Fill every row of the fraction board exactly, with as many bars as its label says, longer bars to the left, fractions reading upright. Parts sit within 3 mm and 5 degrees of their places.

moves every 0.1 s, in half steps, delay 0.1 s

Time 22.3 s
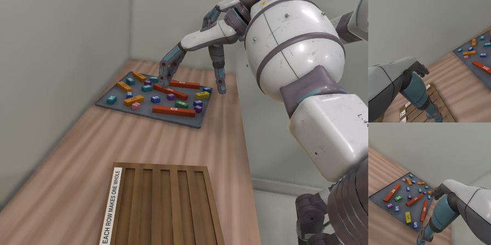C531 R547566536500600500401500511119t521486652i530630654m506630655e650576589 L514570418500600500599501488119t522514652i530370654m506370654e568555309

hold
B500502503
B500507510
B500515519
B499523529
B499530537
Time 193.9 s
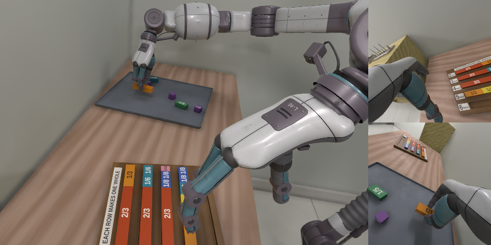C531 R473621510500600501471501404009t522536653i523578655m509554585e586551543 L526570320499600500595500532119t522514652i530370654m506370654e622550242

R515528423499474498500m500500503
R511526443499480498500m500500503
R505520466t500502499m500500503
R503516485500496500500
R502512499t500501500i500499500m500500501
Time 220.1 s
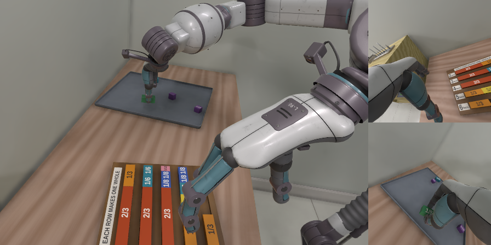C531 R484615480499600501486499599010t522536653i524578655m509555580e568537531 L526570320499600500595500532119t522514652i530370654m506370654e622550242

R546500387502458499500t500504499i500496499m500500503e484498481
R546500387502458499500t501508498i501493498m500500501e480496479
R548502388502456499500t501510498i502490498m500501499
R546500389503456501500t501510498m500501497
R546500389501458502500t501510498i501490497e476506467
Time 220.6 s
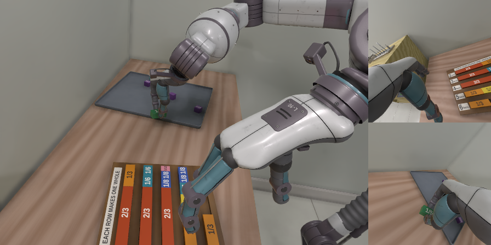C531 R495615452498600503450497587009t522537653i524577655m509555581e563538525 L526570320499600500595500532119t522514652i530370654m506370654e622550242

R546502389502458504500t501509498i501491497m500500498e472502463
R546500389502456504500t501506499i501494498e471504456
R548502388504456503500t501505499i501496499e469508453
R546498389502458504500i500496499m500500501e469508448
R548500388503458505500t501504499e467506445
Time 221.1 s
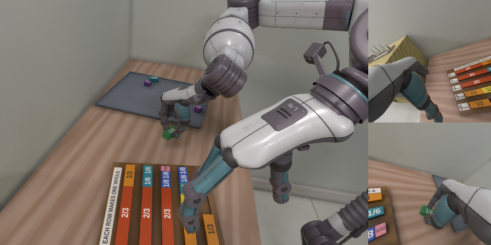C531 R507615425494600505422492563010t522536653i524577655m509556579e555539514 L526570320499600500595500532119t522514652i530370654m506370654e622550242

R548502388503456505500e468506442
R548500388503456505500m500500501e468506438
R547500390501456506500e471504439
R547500390499456507500t500505499e473504438
R547500390500456509500e473502433
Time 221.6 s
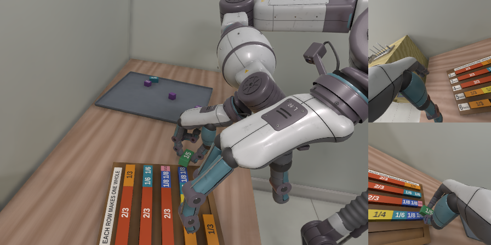C531 R519615397487599504405487529010t522536653i523577655m509556580e547540498 L526570320500600500595500532119t522514652i530370654m506370654e622550242

R547508395499460507500e475506434
R541516405499464507500e480510438
R533522425498470505500e488514450
R525524444498478505500e493516465
R515518468499486503500e496512479
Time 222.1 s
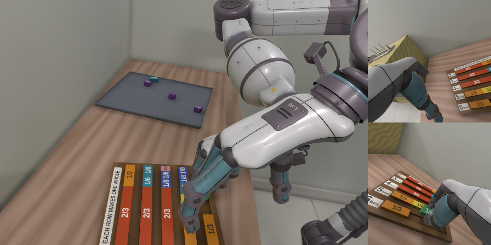C531 R529618374480598499402480499010t522536653i523578655m509556580e543542483 L526570320499600500595500532119t522514652i530370654m506370654e622550242

R506510486e498506492
R501504497498498501500
hold
hold
R498508501500498500500
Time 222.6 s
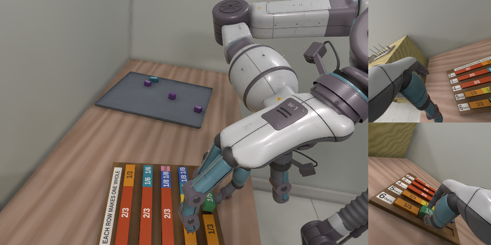C531 R530620371479598498402479495010t522536653i523577655m509556580e542543482 L526570320499600500595500532119t522514652i530370654m506370654e622550242

R498516501501498502500
R499522503501498502500
R501520502
R500514500
R501510497
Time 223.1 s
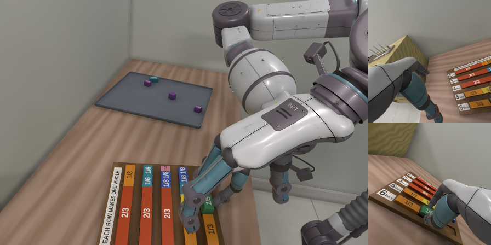C531 R530624371478598498403478493010t522536653i523578655m509556580e543546483 L526570320499600500595500532119t522514652i530370654m506370654e622550242

R503506496
R504504495
R504502498499500498500
R502502499500500496500e499494498
R496502500501500488500e497488504
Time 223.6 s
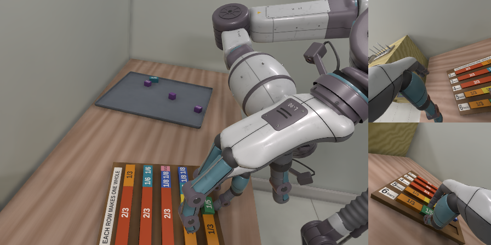C531 R531625370479598497402479493010t522536653i523578655m509556580e543547482 L526570320499600500595500532119t522514652i530370654m506370654e622550242

R492504497502500481500t501504499i501496499
R490506498502500477500t500501500i500498500
R490504498503500479500t500499500i500500499
R493504499502500486500i500501500
Rt501499500
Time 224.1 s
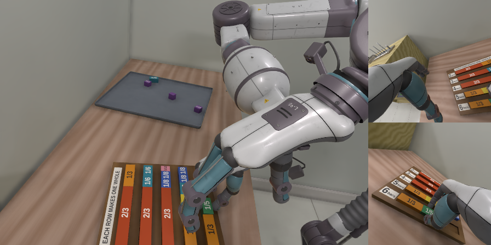C531 R529626370494600499400494493011t521536653i523579654m509556581e543544483 L526570320499600500595501532119t522514652i530370654m506370654e622550242

Rt501498500i500501500
Rt501497500i500502500
Rt501496500
hold
R500498500
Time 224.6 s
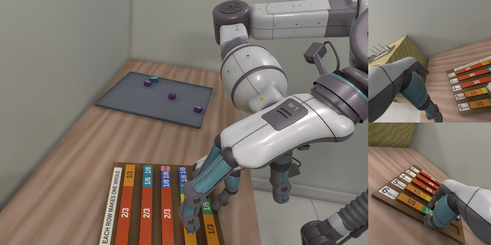C531 R529626370496600499400496493015t522533653i523581655m509556581e543544483 L526570320499600500595500532119t522514652i530370654m506370654e622550242

R501486502
R499472503e497478504
R497456515500504500500t499501501i499501500m500499506e499468516
R492448533500508500500t499499501i499504500m500500507e502464530
R485458559500512500500e511474553
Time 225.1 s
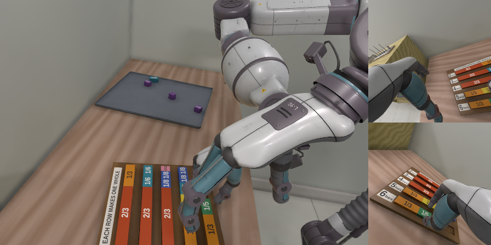C531 R529619373495600499400495496017t522532653i523583655m509555585e543539487 L526570320499600500595500532119t522514652i530370654m506370654e622550242

R480474580500516500500t500498500m500501504e519480564
R474486599500522500500i500501500e529486579
R471496611500524500500m500500503e536488585
R470500617502526499500e541490589
R470502617502526499500m500500502e544490586
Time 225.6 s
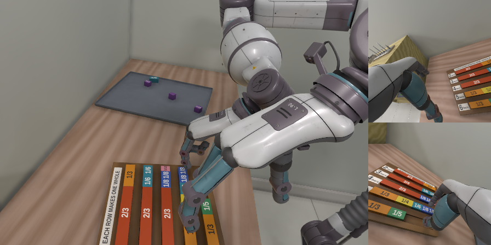C531 R522615397495600500401495513020t522530653i523586655m509555590e550536506 L526570320499600500595500532119t522514652i530370654m506370654e622550242

R470500617502526499500m500500502e547488584
R471502618502526499500m500499502e550488580
R470500617500526500500e551484577
R470500617500526500500e552488572
R470500617500526500500e555488568
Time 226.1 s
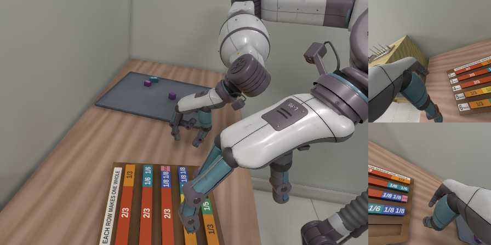C531 R515615426496600500406496535020t522530653i523586655m509554593e563532527 L526570320499600500595500532119t522514652i530370654m506370654e622550242

R470498617502526499500e555488564
R470500617502526499500e555488559
R471502616502526499500e553488556
R470498617500526500500e553486551
R471500618500526500500e553488547
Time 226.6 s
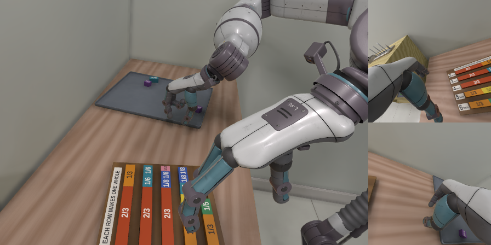C531 R507615455497600501417497555020t522530653i523586655m509554593e577529541 L526570320499600500595500532119t522514652i530370654m506370654e622550242

R471498618500526500500e550488542
R470500617500524500500e549490538
R470500617500524500500e543492532
R470500617502526499500e540492529
R470498617500526500500e538492526
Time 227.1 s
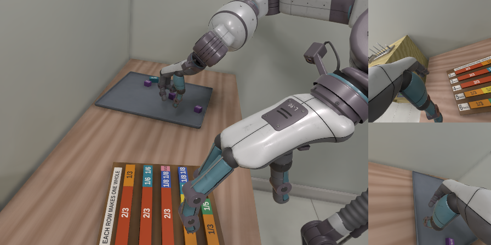C531 R500615485498600501431498572020t522530653i523586655m509554593e589527551 L526570320499600500595501532119t522514652i530370654m506370654e622550242

R470500617500526500500e534490523
R471500618500526500500
R471500616500526500500
R471500616500526500500
R470500617500526500500
